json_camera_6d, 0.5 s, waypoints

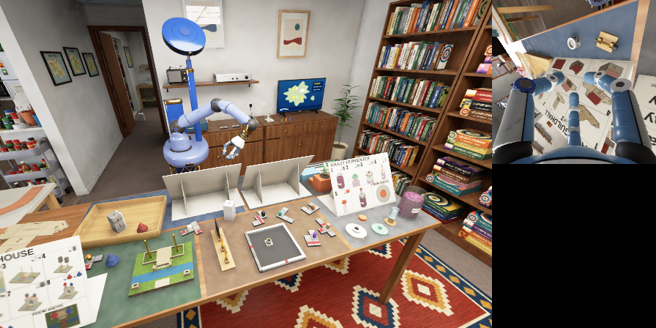R -120 -51 1324, -62 76 18, 73 65 -21, 36, tips 0 -26 147, 22 13 146, -22 13 146. Base. Camera 801, -2 -88 -47
{"arm": {"position": [-0.120, -0.051, 1.324], "rotation": [0.279, 0.000, 0.960, 0.730, 0.650, -0.212], "gripper": 0.036, "thumb": [0.000, -0.026, 0.147], "index": [0.022, 0.013, 0.146], "middle": [-0.022, 0.013, 0.146]}, "base": [0.000, 0.000, 0.000]}

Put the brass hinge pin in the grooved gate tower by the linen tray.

{"arm": {"position": [-0.118, 0.075, 1.391], "rotation": [0.109, -0.157, 0.982, 0.743, 0.669, 0.024], "gripper": 0.036, "thumb": [0.000, -0.025, 0.147], "index": [0.021, 0.012, 0.146], "middle": [-0.021, 0.012, 0.146]}, "base": [0.000, 0.000, 0.000]}
